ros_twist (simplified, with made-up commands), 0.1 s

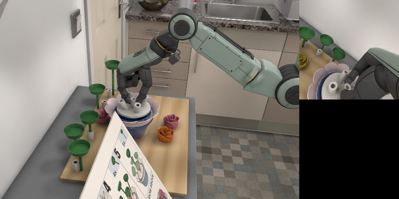R 647 124 131, 0 0 -100, 97 22 0, 4, tips 20 38 148, 22 69 150, 8 54 76, -14 51 67. Camera 359 838 603, 27 -81 -52, -94 -34 5

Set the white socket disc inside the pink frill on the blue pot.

twist: {linear: {x: 0.012, y: -0.001, z: -0.013}, angular: {x: 0.01, y: -0.08, z: -0.18}}
gripper: {position: 0.000}
thumb: {thumb_x: 0.000, thumb_y: 0.000, thumb_z: 0.000}
index: {index_x: 0.000, index_y: 0.000, index_z: 0.000}
middle: {middle_x: 0.000, middle_y: 0.000, middle_z: 0.000}
ring: {ring_x: 0.000, ring_y: 0.000, ring_z: 0.000}
